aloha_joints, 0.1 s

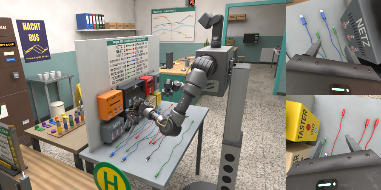R joints 18 26 -27 100 6 -103 81, 531 -371 969, 23 -44 -87, -90 -44 -2, 76. L joints 17 22 -24 101 -10 -98 88, 539 333 963, 32 38 -87, 83 -56 6, 76. Torso joints 935. Base. Camera -155 1329 1622, 47 -83 -32, -87 -48 -3
[0.290, 0.388, -0.412, 1.766, -0.183, -1.712, 1.540, 0.69, 0.322, 0.449, -0.479, 1.737, 0.099, -1.792, 1.417, 0.69, 0.935, 0.000, 0.000, 0.000]

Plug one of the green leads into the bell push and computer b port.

[0.333, 0.364, -0.344, 1.636, -0.145, -1.733, 1.532, 0.69, 0.393, 0.368, -0.495, 1.579, 0.125, -1.783, 1.463, 0.69, 0.935, 0.000, 0.000, 0.000]
